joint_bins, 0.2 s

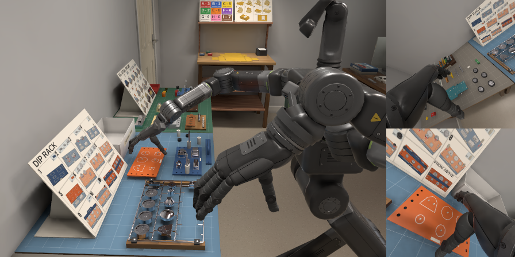R joints 81 44 -96 85 50 -52 60, 597 -250 54, 0 0 -100, 100 -6 0, 96, tips 15 -29 113, 21 121 114, 4 122 115, -13 123 112, -28 117 92. L joints 64 113 -34 116 106 -74 12, 305 473 370, 0 0 -100, -100 0 0, 96, tips 15 12 123, 21 -106 124, 4 -106 125, -13 -107 122, -28 -104 102. Torso joints 300. Base. Camera 365 869 687, 3 -91 -42, -100 -3 0

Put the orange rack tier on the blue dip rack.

121 125 128 122 122 134 130 255 128 131 129 128 127 129 128 127 128 128 128 128 128 128 128 128 128 128 128 128 128 128 255 128 128 128 128 128 128 128 128 128 128 128 128 128 128 128 128 128 128 128
